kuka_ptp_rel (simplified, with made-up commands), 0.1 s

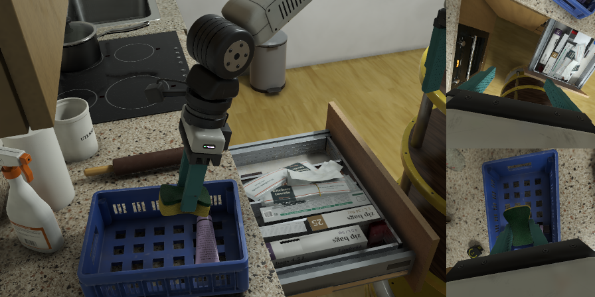R joints -13 64 -3 52 -9 48 24, 848 0 326, 30 5 -95, -13 -99 -10, 36. L joints -7 8 -5 112 -10 61 7, 499 177 516, 0 0 -100, 0 -100 0, 110. Camera 966 551 865, -25 -74 -62, -93 36 -5

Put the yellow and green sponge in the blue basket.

R: GRIP(34.3)
